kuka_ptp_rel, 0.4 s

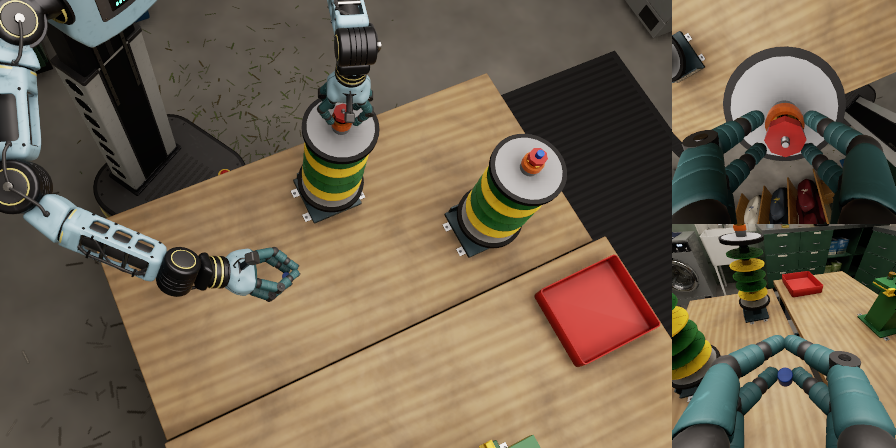R joints 50 52 -62 71 127 -30 22, 662 -247 362, 65 62 -44, 69 -72 0, 0, tips 19 -6 130, 19 7 130, -19 15 131, -19 -13 131. L joints 77 16 -68 68 72 -101 82, 561 83 425, 0 0 -100, -83 -56 0, 36, tips 19 26 131, 19 -26 131, -19 -26 131, -19 26 132. Torso joints 875. Base. Camera 868 -558 1589, -14 34 -93, 82 57 8

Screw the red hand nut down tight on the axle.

R: PTP_REL {A1 -0.04, A2 -0.05, A3 0.02, A4 -0.05, A5 0.01, A6 0.00, A7 -0.06}
L: PTP_REL {A1 -1.94, A2 -0.91, A3 3.24, A4 -0.09, A5 -3.03, A6 -1.75, A7 43.18}
L: GRIP(33.3)
L: SET_thumb({thumb_x 0.0, thumb_y -3.5, thumb_z 0.0})
L: SET_index({index_x 0.0, index_y 3.8, index_z 0.1})
L: SET_middle({middle_x 0.0, middle_y 3.5, middle_z 0.0})
L: SET_ring({ring_x 0.0, ring_y -3.5, ring_z 0.0})
